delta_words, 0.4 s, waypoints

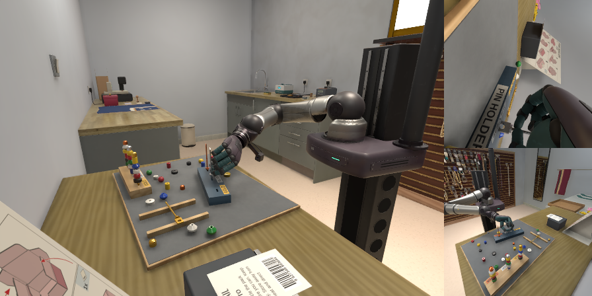R -43 276 646, -84 50 -22, 20 -9 -97, 0, tips 17 37 106, 20 51 108, 7 44 68, -10 42 60, -21 40 54. Base. Camera 334, -1 30 96, 100 2 0

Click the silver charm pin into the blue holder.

R down 10 away 1t501503499i500497498m500500499r500500500l500500500 B500500500
